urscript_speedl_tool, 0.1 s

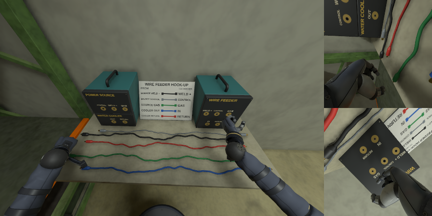R 418 449 397, 85 -7 51, -50 19 85, 20, tips 15 22 124, 16 71 125, 6 43 75, -10 40 67, -21 39 60. L -518 558 283, -70 71 4, -6 0 -100, 20, tips 15 -22 124, 16 -71 125, 6 -43 75, -10 -40 66, -21 -39 60. Base. Head 0 42. Camera 637, 0 67 74, 100 0 0

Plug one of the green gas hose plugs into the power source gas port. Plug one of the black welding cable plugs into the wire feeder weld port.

speedl(in_tool([0.229, -0.021, 0.103, 1.02, 1.92, 0.87]), a=5) # right
rq_move(202) # right
set_thumb([0.000, 0.000, 0.000]) # right
set_index([0.000, 0.000, 0.000]) # right
set_middle([0.000, 0.000, 0.000]) # right
set_ring([0.000, 0.000, 0.000]) # right
set_little([0.000, 0.000, 0.000]) # right
speedl(in_tool([0.000, 0.000, 0.000, 0.00, 0.00, 0.00]), a=5) # left
rq_move(201) # left
set_thumb([0.000, 0.000, 0.000]) # left
set_index([0.000, 0.000, 0.000]) # left
set_middle([0.000, 0.000, 0.000]) # left
set_ring([0.000, 0.000, 0.000]) # left
set_little([0.000, 0.000, 0.000]) # left
set_base([0.000, 0.000, 0.00])
set_head([0.00, 0.00])
